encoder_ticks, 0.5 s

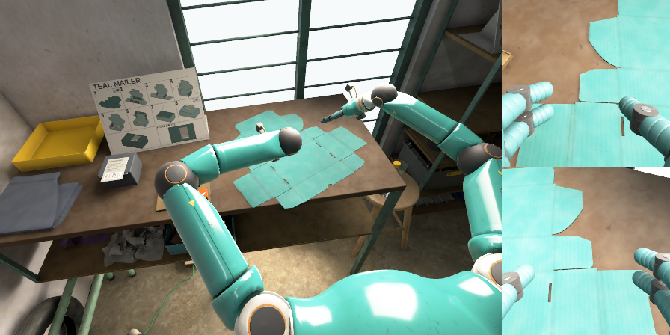R joints 117 58 -63 70 -101 59 -75, 786 -148 943, 64 31 -70, 43 -90 0, 91, tips 0 -57 146, 12 51 147, -12 51 147. L joints 140 63 -93 108 -114 90 11, 633 177 940, 63 31 -71, 44 -90 0, 60, tips 0 39 145, 12 -38 146, -12 -38 146. Torso joints 309. Base. Camera -26 225 1562, 69 -2 -72, -11 -99 -7
3376,2707,1337,2842,899,2717,1196,91,0,-57,146,12,51,147,-12,51,147,3643,2762,990,3273,754,3068,2170,60,0,39,145,12,-38,146,-12,-38,146,309,0,0,2048

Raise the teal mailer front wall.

3299,2628,1334,2755,832,2534,1178,65,0,-42,146,12,38,147,-12,38,147,3553,2740,933,3244,570,3007,2227,60,0,39,145,12,-38,146,-12,-38,146,309,0,0,2048
